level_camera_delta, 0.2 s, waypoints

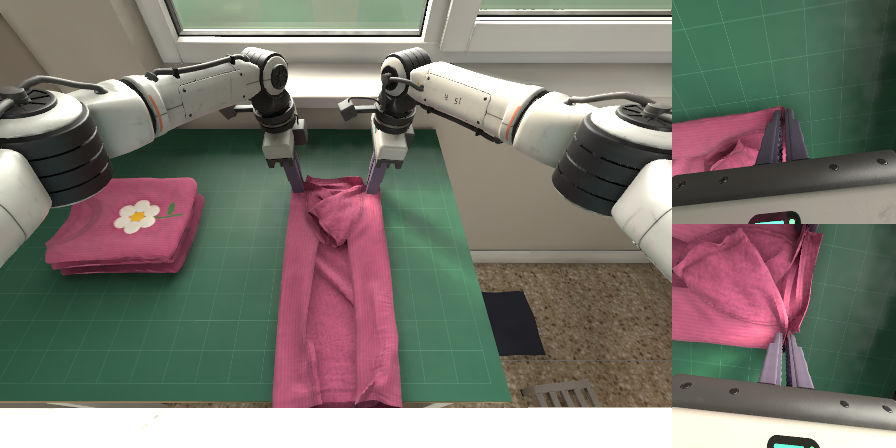R 80 516 463, -11 99 0, -1 0 100, 7. L -84 516 467, 11 99 0, 0 0 100, 6. Base. Head 0 55. Camera 1293, 0 82 57, 100 0 0

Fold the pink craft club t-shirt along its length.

R501503497500500500501 L500502497499500500501
